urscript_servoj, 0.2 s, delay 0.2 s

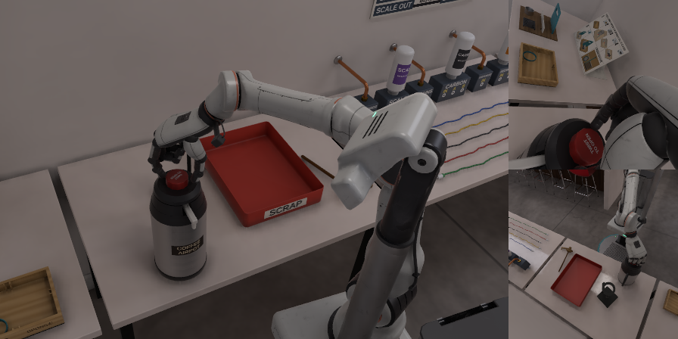R joints -27 1 104 13 54 -63, 509 331 1115, 0 -1 -100, 48 88 0, 41, tips 21 23 177, 21 109 178, 9 62 105, -14 57 93, -30 56 85. Torso joints 504. Base. Camera -402 531 1986, 68 -30 -67, -35 -93 7
servoj([-0.4693, 0.0166, 1.8209, 0.2295, 0.9419, -1.0941])
rq_move(179)
set_thumb([0.021, 0.023, 0.177])
set_index([0.021, 0.109, 0.178])
set_middle([0.009, 0.062, 0.105])
set_ring([-0.014, 0.057, 0.093])
set_little([-0.030, 0.056, 0.085])
set_torso([0.504])
set_base([0.000, 0.000, 0.0000])

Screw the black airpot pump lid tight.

servoj([-0.3846, 0.2073, 1.5965, 0.2645, 1.4147, -1.8603])
rq_move(180)
set_index([0.021, 0.108, 0.178])
set_middle([0.009, 0.061, 0.105])
